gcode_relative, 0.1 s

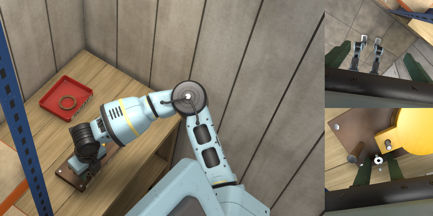R 499 -391 880, 0 0 -100, -52 -85 0, 32. L 430 -40 1075, 0 0 -100, 0 -100 0, 110. Base. Camera 238 244 2231, 5 -57 -82, -97 -21 8

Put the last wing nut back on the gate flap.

T1 G91 G1 X0.4 Y0.2 Z-1.1
